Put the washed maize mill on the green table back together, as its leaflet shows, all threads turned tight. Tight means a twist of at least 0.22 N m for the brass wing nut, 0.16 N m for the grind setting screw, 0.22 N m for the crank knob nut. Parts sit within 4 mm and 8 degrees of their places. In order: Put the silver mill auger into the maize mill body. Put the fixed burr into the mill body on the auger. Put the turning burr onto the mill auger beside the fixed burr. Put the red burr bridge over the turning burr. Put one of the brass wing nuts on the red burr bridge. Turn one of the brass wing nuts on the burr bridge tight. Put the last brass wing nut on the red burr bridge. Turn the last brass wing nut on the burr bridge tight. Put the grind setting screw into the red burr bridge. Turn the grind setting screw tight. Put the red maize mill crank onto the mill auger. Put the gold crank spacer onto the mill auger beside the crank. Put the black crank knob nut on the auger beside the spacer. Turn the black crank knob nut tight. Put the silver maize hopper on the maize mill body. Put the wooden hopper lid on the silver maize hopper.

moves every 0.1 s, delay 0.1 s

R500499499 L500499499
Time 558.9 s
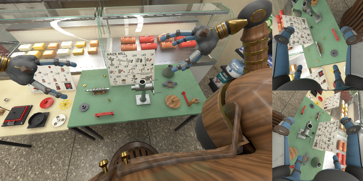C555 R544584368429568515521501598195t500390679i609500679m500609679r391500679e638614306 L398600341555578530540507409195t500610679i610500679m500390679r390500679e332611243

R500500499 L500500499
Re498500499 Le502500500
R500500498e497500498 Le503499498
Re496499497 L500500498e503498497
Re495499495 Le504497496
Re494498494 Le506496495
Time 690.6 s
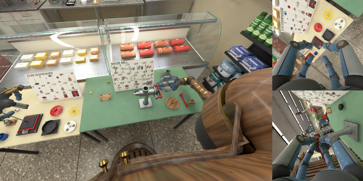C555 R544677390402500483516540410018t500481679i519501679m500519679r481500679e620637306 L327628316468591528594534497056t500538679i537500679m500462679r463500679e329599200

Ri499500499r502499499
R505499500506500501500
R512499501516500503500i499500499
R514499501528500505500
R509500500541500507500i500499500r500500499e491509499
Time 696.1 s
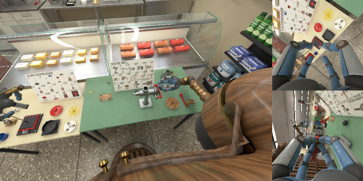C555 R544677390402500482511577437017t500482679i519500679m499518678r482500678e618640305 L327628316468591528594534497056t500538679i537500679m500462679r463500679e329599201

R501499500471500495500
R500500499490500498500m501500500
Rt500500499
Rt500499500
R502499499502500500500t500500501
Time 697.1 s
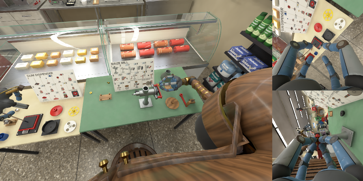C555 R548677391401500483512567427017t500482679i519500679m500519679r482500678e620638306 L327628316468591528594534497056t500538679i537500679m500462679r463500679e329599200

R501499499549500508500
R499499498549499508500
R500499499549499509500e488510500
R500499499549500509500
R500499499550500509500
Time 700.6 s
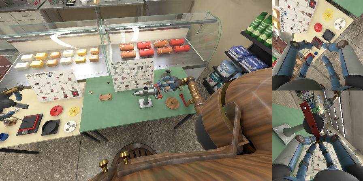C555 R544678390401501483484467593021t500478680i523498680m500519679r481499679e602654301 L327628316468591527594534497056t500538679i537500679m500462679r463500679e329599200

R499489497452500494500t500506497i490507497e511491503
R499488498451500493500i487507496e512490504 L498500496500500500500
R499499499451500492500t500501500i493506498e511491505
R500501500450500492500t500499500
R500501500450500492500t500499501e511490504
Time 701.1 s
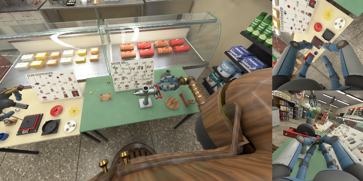C555 R544676391401500483486555582017t500483678i517500678m501519679r480501680e608650302 L327628316468591527594534497056t500538679i537500679m500462679r463500679e330599201

R500500499451500492500i498504499r502498499
R500499498451500491500r503495499
R500498498450500491500i499503499r503494498e513487505
R501498498450501492500i500503499r503489498
R501498499450501492500t500500499i501503500r502485499e513485506
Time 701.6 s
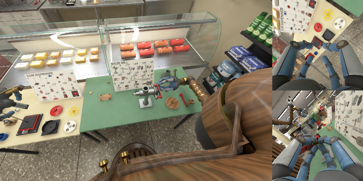C555 R543677390402501482500600501018t500481679i516500678m500519679r481512679e614644303 L327628316468591527594534497056t500538679i537500679m500462679r463500679e329599200

R501497499449500492500i501503500r500486500
R501499499448500491500r500497501e513483510
R500500499448500491500i500502500r499498501
R500499499460500493500i501501500m498499500r500499501e510485508 L501499499
R500498499482500497500m496498499
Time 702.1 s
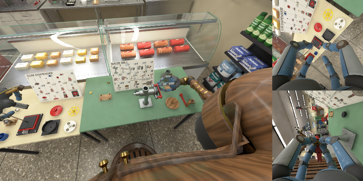C555 R543677390402500483515555418019t500481678i518502678m504520680r481499679e622636307 L327628316468591527594534497056t500538679i537500679m500462679r463500679e329599201

R500498499496500499500i501500500r501499500
Ri500499500r501499499
Ri500498500m493497498
R504498499505500501500m492497498r501500499e496505499
R511498501514500503500m491496498
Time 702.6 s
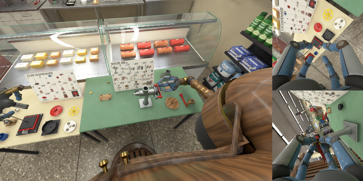C555 R543677390402501483516540410020t500481678i519501679m506520680r481499679e623633308 L327628316468591527594534497056t500538679i537500679m500462679r463500679e329598201

R514499501527500505500m495498499
R510500501540500507500m501500500
R505500500547500508500m503501501r500501500e488513498
R502499499549500509500e488512498
R500499499549500509500
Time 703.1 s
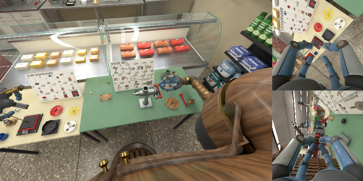C555 R548677391401500483509585448017t500481678i519501679m499518678r481499679e619639306 L327628316468591527594534497056t500538679i537500679m500462679r463500679e329599201

R499500499549500508500
R500499499550499508500e488511499
R500499499550499508500
R500499499549500509500e489508500
R500499499548500509500
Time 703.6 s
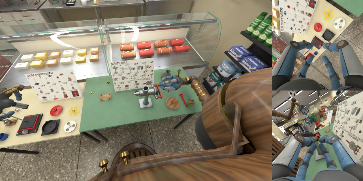C555 R549677391401501483494591540018t500481678i519501679m500518679r481500679e612646304 L327628316468591527594534497056t500538679i537500679m500462679r463500679e329598201

R500499499547500508500
R499500499547500508500e490507502
R500499499547499508500
R501499499547499508500
R500500499547500508500e492505501
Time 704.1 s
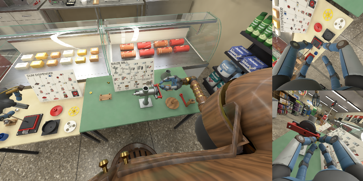C555 R549677391401500483483522596018t500481678i519500679m500518679r481500679e606651303 L327628316468591527594534497056t500538679i537500679m500462679r463500679e329599201

R500500499547500508500
R501499499547500508500
R500499499547500508500e493504502
R500499499547500508500
R500499499547500508500
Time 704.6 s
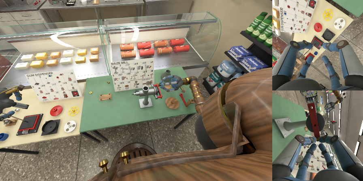C555 R549677391401500483487435575018t500481678i519500679m500518679r481500679e601654303 L327628316468591527594534497056t500538679i537500679m500462679r463500679e329599201

R500499499547500508500e494503502
R500499499547500508500
R500499499547500508500
R497499498547500508500e494502501
R492499497542500507500
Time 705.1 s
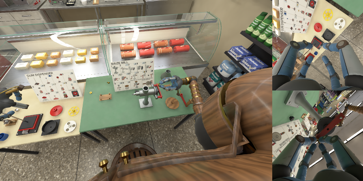C555 R548677391401500483501400494018t500481678i519500679m500518679r481500679e597657303 L327628316468591527594534497056t500538679i537500679m500462679r463500679e329598201

R486500497533500505500
R487500497506500501500
R494499498474500496500
R500499499458500493500e507497500
R501500499453500492500i501500501m499500500
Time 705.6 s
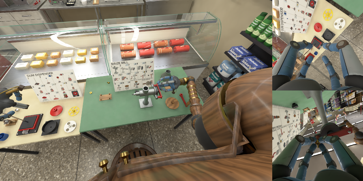C555 R544677390402500483506406467018t500481678i518500678m501519679r481500679e593659302 L327628316468591527594534497056t500538679i537500679m500462679r463500679e330599201

R501499499453500492500e508496500
R500499499453500492500
R500499499453500492500i499500500r501500500
R500499499453500492500t500503499i496500498m498494497r505500498e508495501
R500499499453500492500t500514492i482501489m497479488r519500489
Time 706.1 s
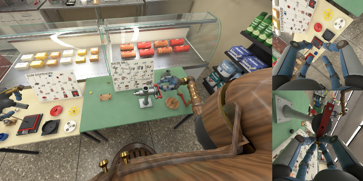C555 R543677390402500483490416554019t500480679i518499678m502519679r481500679e597657301 L327628316468591527594534497056t500538679i537500679m500462679r463500679e329598201

R500500499454500492500t500524485i469500479m497467478r532500478e509494501
R501498498454500492500t500526483i467500476m495465475r528500479
R501495497452500493500t500529481i462500472m492464473r522500483
R500492497450500494500m486467475r518500485e510492502
R500488497449500494500m480472479r507500494e513489504
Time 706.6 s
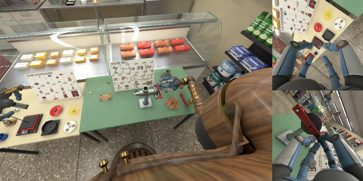C555 R543679390401502483483489598011t500479680i525495679m520509673r507500663e601655299 L327628316468591527594534497056t500538679i537500679m500462679r463500679e329598199

R499484498447500494500m475475482r502501499e512489506
R495494498447499492500t500516489i464510476m479479486e510490508
R495495500462499495500i463509475m479478485r505499498e507493506
R495495501483500498500t500515489
hold
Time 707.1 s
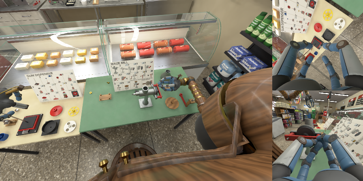C555 R543678390402501483488569572000t500492674i517491677m521504669r509501661e606651301 L327628316468591527594534497056t500538679i538500679m500462679r463500679e329599201

Rt500513490i466509477m479480487r503499499
Rt500511492i469509480m479483490r500499502
R494495501494501499500t500515489i464509475m479478485r504499498
R494495501484501498500i463509474m479477484r506499497
R494495502479500497500t500516488i462509473m479476483
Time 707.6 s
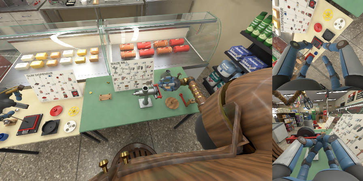C555 R543678389402500483489577563000t500492674i517491677m521505670r509501661e607651301 L326628316468591527594534497056t500538679i538500679m500462679r463500679e329598201

R494496502477500496500r506499496e506494504
R494496503477501495500e507494502
R494496503477501495500e505495502
R494497504477501496500e505495503
R494498504477501496500e505495503
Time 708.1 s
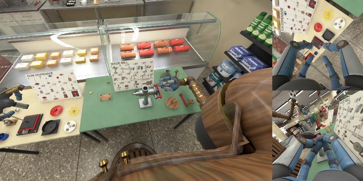C555 R543677389402500482495597524000t500492674i517490677m521504670r509502661e610648302 L326628317468591527594534497056t500538679i538500679m500462679r463500679e329599202

R494498504477501495500e505495503
R494499505476501495500e505494504
R494499505476501495500e505494505
R494500505476500495500e505494506
R494501505476500495500e505493506
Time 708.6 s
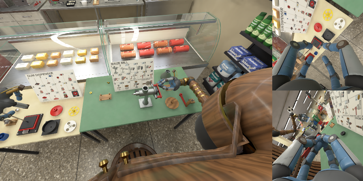C555 R544676390402499483503598480000t500493673i517490677m521504670r509502661e613646303 L326628317468591527594534497056t500538679i538500679m500462679r463500679e329599202

R494501505476500495500e505493506
R494502506476500495500e504493507
R494503506476500495500e505493508
R494504506480500495500e504493508
R494505505486500497500
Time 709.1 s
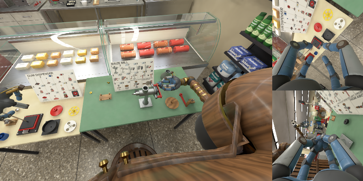C555 R544675390401499483509580441000t500493673i517490677m521504670r509502661e617642305 L326628317468591527594534497056t500538679i538500679m500462679r463500679e329599203

R494505505489500497500
R493506506490499497500
R493506506491499498500
R494507505491499498500
R500501501500500500500
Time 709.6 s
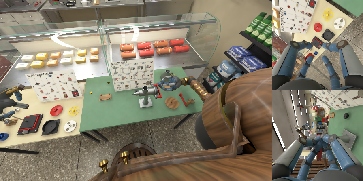C555 R544675390401499484512569428000t500493673i517489677m521504669r509502661e619640305 L326628317468591527594534497056t500538679i538500679m500462679r463500679e329599203

hold
hold
R498501502
hold
Rt500514489i463508474m481477484
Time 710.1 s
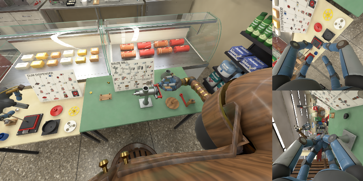C555 R544675389401499484511570429000t500493674i517490677m521504670r509502661e619641303 L327628317468591527594534497056t500538679i538500679m500462679r463500679e329598202

R498503504504499501500t500507495i481505490m493488493r503499499
R498507507512499502500t500499500i499500500m500499500r499500500
R499508509515499502500i501500500m499501500
R500507509512500501500t500498500i501500500m498501500r497500501
R504506509507501500500t500498499i501501499m498502499r497500501
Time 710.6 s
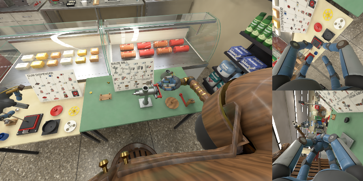C555 R544676391402498482510581442000t500492674i519489678m524506670r509502660e617642306 L326628317468591527594534497056t500538679i538500679m500462679r463500679e329599203

R511505510t500496500i502501500m498503500r495500502
R519504511t500485502i508504500m494512504r480499510 L501500502
R524504512t500477504i511508501m488518507r471498515e506489511
R523504511t500477504i508508501m484517507r473498514e506489510
R511501503t500491503i504506501m486512505r481499509e502495504
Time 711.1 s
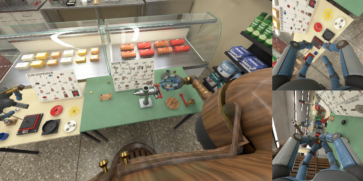C555 R553677393402499482509583445028t500473677i528495678m514520675r487501672e618640308 L327628317468591527594534497056t500538679i537500679m500462679r463500679e329598201

Rt500501501m490506502r489499504
Ri500502500m495503501r494500502
Rm497502501r496500501
Rr498500501
hold
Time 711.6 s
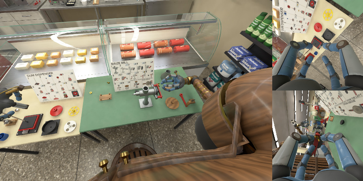C555 R553677393402500483509583445039t500470679i530500679m501529679r471500678e618639308 L327628316468591527594534497056t500538679i538500679m500462679r463500679e329599201

R500501499
R500501499
hold
hold
hold
